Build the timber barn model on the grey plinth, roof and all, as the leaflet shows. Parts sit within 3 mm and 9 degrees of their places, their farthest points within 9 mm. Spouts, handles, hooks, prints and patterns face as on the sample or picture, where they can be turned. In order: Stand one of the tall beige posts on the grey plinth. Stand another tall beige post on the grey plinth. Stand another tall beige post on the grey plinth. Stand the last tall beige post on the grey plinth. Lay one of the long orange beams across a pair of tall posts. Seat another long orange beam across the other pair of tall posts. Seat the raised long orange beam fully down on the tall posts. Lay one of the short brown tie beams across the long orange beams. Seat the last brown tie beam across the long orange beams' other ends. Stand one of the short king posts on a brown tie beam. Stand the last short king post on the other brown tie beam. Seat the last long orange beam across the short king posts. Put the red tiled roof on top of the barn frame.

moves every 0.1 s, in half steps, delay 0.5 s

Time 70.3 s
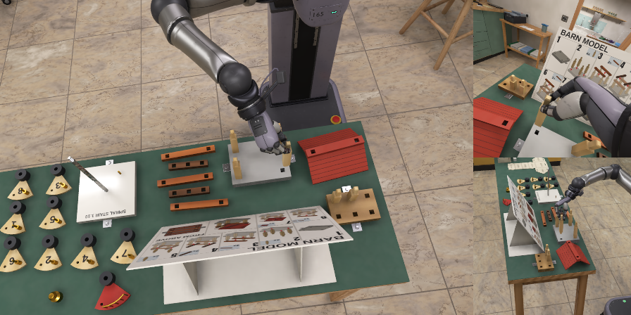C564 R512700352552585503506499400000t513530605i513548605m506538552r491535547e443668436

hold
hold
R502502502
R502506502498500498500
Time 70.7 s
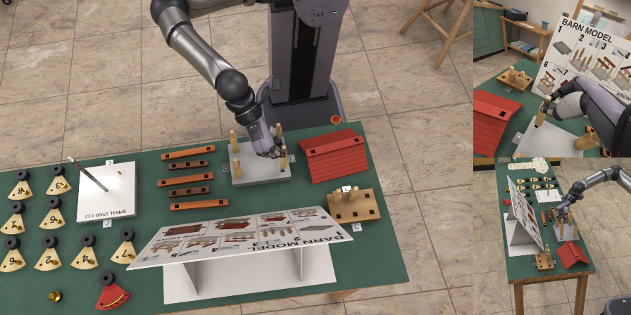C564 R511705353552586503507500400000t513530605i513548605m506538552r491535547e442669436

R504510502
R502512502
R502512502
R502512502
R502512500
R502512500
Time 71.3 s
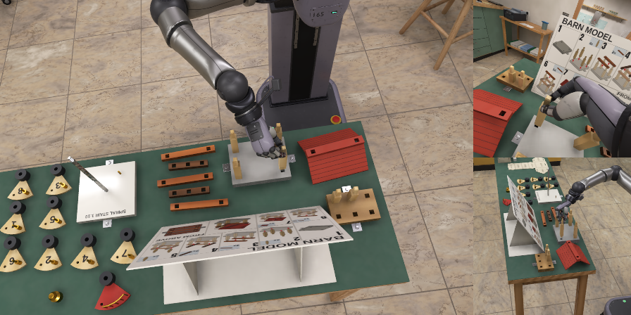C564 R511706353552585503507500400000t513530605i513548605m506538552r491535547e442669436

R502512500
R502512502
R502516502
R502518502
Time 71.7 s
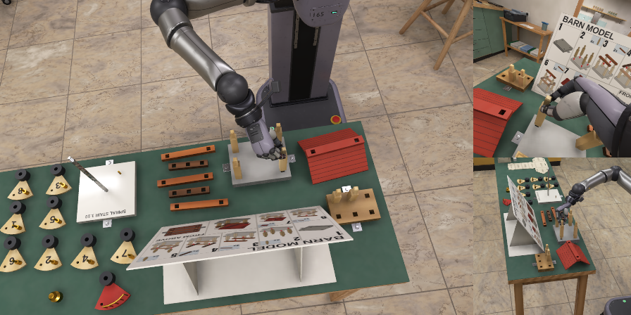C564 R511708353552585502507499400000t513530605i513548605m506538552r491535547e442670436

R502520500
R502500500500500500500
hold
hold
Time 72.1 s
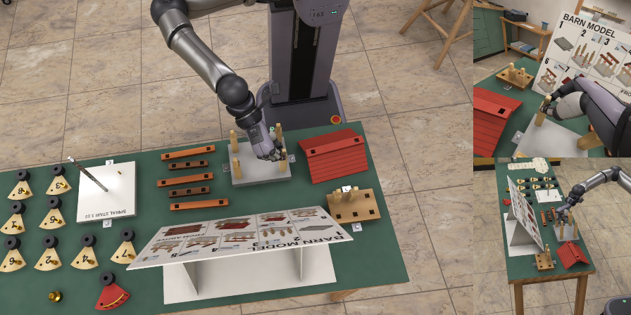C564 R511710353553585502507498400000t513530605i513548605m506538552r491535547e442670436

hold
hold
hold
hold
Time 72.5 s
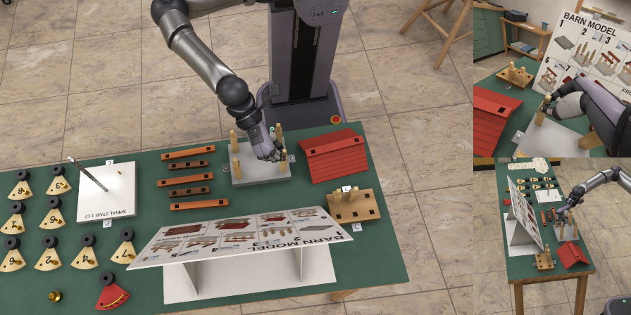C564 R511711353553585502507498400000t514530605i513548605m506538552r491535547e442670436

R502500502502496500500
R500502500500490500500
R500506500500488500500
R500510500500488500500
R500514500500490500500
R502518502t498510497r500501500
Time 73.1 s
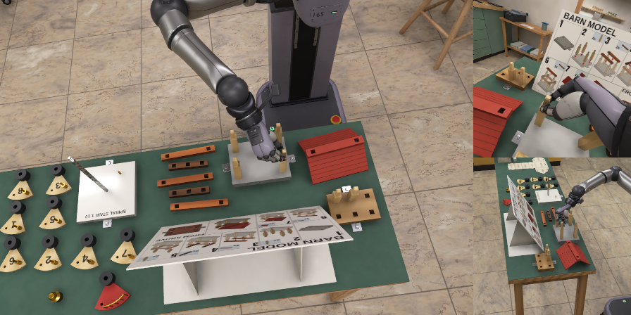C564 R511711353553585502507498400000t513530605i513548605m506538552r491535547e442670436

R502522502
R502524502
R500526500
R500526500
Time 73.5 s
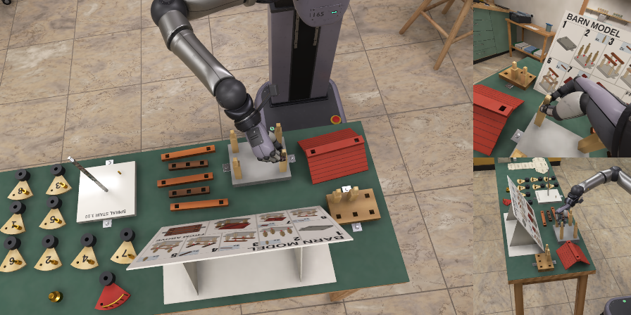C564 R511711353553585505512498401000t514530605i513548605m506538552r491535547e442670436

R500528500
R502530502
R502534502t499509497
R502538500
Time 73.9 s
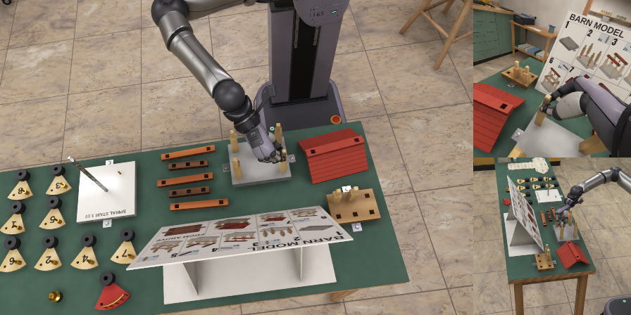C564 R511712353553585506515498401000t514530605i513548605m506538552r491536547e442671435

R502542500
R502546502
R502552502
R501504494502500500500
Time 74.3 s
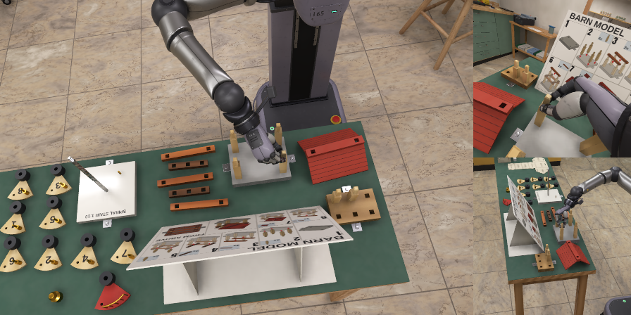C564 R511713353554584505515497401000t515531605i514548605m506538552r491536547e442671435

hold
hold
hold
hold
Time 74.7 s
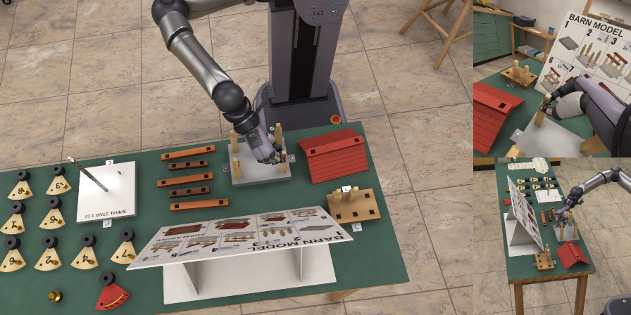C564 R511713353554584504515495401000t515531605i514548605m506538552r491536547e442671435

hold
R502504500
R502502500
hold
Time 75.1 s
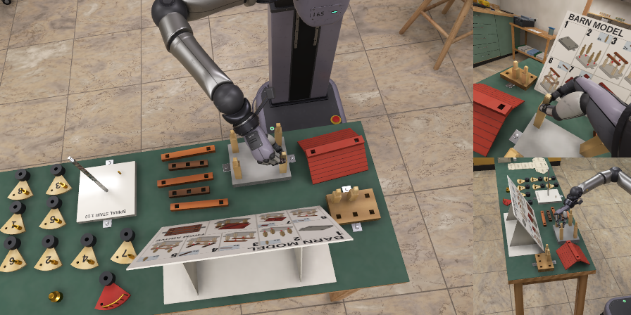C564 R511713352554584505515496401000t515530605i513548605m506538552r491536547e442671436

hold
R502500500
hold
hold
hold
R502500500
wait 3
Rt500509497
Rt500504499i501496499
Rt500499500i500501500
Rt500498500i500502500
Rt500497500i500503500
Rt499496500i499504500
Rt499491500i499508500m500499502r500499502
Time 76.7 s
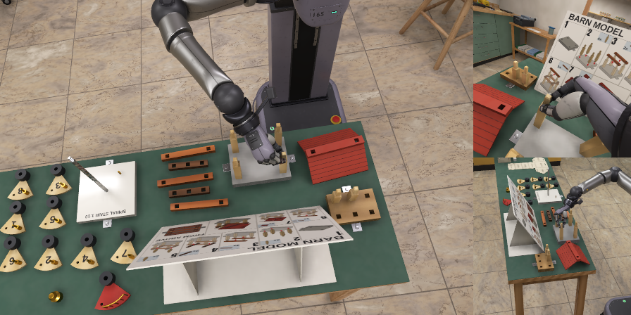C564 R511713352554584505515496401001t515530605i514549605m506538552r491536547e442671435

Rt498491500m500500504r500499504
Rt499494500m500499504r500499504
Rt499499500m500499506r500499505
Rm499499506r500499504
R502488500r500499504
